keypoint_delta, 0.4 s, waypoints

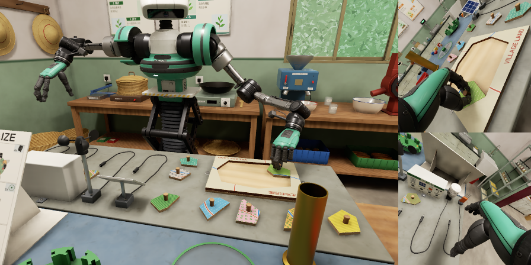R -579 180 927, 0 100 -1, -46 0 -89, 96, tips 15 -12 123, 21 106 124, 4 106 125, -13 107 122, -28 104 102. L 293 408 754, -1 100 -10, 70 8 71, 10, tips 15 -32 124, 23 -57 126, 7 -58 125, -10 -41 62, -21 -40 57. Base. Camera 445, 0 35 94, 100 1 0

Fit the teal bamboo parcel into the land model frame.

R500500500 L500486500515501516484498484t500508500i500487500m500488500r500500503l500501503
